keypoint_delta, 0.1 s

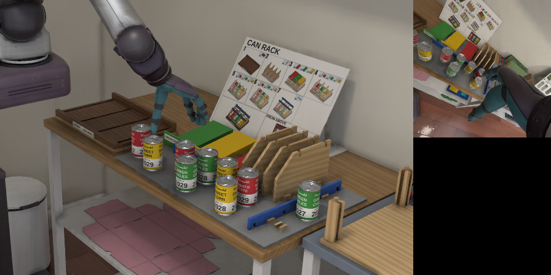R -51 589 1446, 0 100 0, 78 0 63, 96, tips 15 -12 123, 21 106 124, 4 106 125, -13 107 122, -28 104 102. Base. Camera 1662, 1 39 92, 100 -4 0

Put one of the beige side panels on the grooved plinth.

R499524500501501499501501499 B500500500
